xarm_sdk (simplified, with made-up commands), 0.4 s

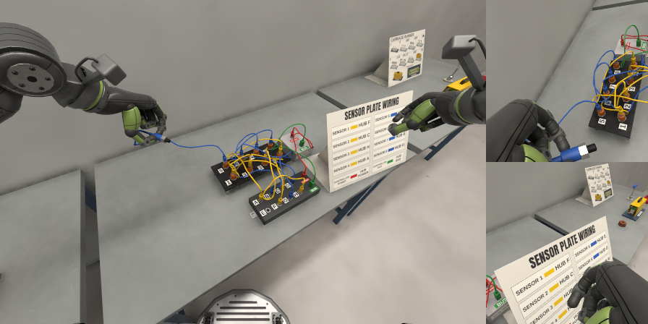R 466 -357 340, 29 36 -89, 77 -64 -1, 13, tips 18 27 106, 18 67 108, 6 43 75, -10 40 66, -21 39 59. L 425 196 333, -12 -18 -98, -97 25 7, 2, tips 18 -34 106, 19 -57 108, 7 -45 63, -10 -43 55, -22 -42 50. Base. Head 0 48. Camera 101 0 617, 67 0 -74, 0 -100 0
right.set_servo_cartesian([465.5, -357.3, 340.0, -179.5, -27.7, 50.1])
right.set_gripper_position(117)
right.move_thumb(17.8, 27.1, 106.2)
right.move_index(17.5, 67.3, 107.7)
right.move_middle(5.6, 43.3, 74.5)
right.move_ring(-9.6, 39.7, 65.7)
right.move_little(-20.9, 39.1, 59.5)
left.set_servo_cartesian([424.8, 196.5, 332.7, 175.9, -11.9, -103.5])
left.set_gripper_position(21)
left.move_thumb(18.0, -34.0, 106.1)
left.move_index(18.7, -57.4, 107.8)
left.move_middle(6.6, -45.3, 62.6)
left.move_ring(-10.0, -43.4, 55.3)
left.move_little(-22.2, -41.8, 50.3)
base.move(0.0, 0.0, 0.0)
head.move(0.0, 48.1)

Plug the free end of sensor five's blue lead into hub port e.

right.set_servo_cartesian([465.7, -357.6, 339.9, -179.5, -27.7, 50.1])
right.set_gripper_position(118)
right.move_thumb(17.8, 26.9, 106.2)
right.move_index(17.5, 67.3, 107.6)
right.move_middle(5.6, 43.4, 74.6)
right.move_ring(-9.7, 39.7, 65.8)
right.move_little(-21.5, 39.5, 58.7)
left.set_servo_cartesian([422.9, 147.9, 304.5, 183.3, 0.0, -114.6])
left.set_gripper_position(0)
left.move_thumb(18.8, -40.0, 103.2)
left.move_index(19.5, -51.5, 104.5)
left.move_middle(6.6, -44.6, 63.3)
left.move_ring(-10.1, -43.6, 55.1)
left.move_little(-21.7, -41.8, 50.7)
base.move(0.1, 0.2, 0.0)
head.move(-0.1, 48.0)
